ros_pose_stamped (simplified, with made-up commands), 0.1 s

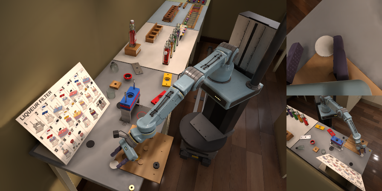R 913 198 900, 87 1 -50, 2 -100 1, 51. Base. Camera 1024 636 1689, -37 -62 -69, -87 50 1
pose: {position: {x: 0.9127, y: 0.1978, z: 0.8999}, orientation: {x: 0.865, y: 0.011, z: 0.502, w: 0.002}}
gripper: {position: 0.0512}
base: {forward: 0.0000, left: 0.0000, turn_left: 0.000}

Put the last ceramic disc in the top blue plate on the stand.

pose: {position: {x: 0.9223, y: 0.1995, z: 0.8788}, orientation: {x: 0.862, y: 0.015, z: 0.506, w: -0.004}}
base: {forward: -0.0002, left: -0.0002, turn_left: 0.000}
